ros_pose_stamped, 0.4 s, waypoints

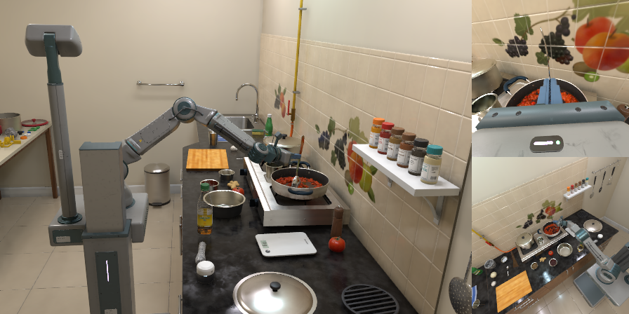R 103 -796 305, 41 -89 -21, -91 -41 -1, 1. Base. Camera -1566 -273 861, 94 -14 -31, -14 -99 3
pose: {position: {x: 0.1033, y: -0.7959, z: 0.3048}, orientation: {x: 0.653, y: -0.423, z: 0.530, w: 0.339}}
gripper: {position: 0.0014}
base: {forward: 0.0000, left: 0.0000, turn_left: 0.000}

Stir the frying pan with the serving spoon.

pose: {position: {x: 0.1266, y: -0.8853, z: 0.3038}, orientation: {x: 0.652, y: -0.423, z: 0.530, w: 0.339}}
gripper: {position: 0.0000}
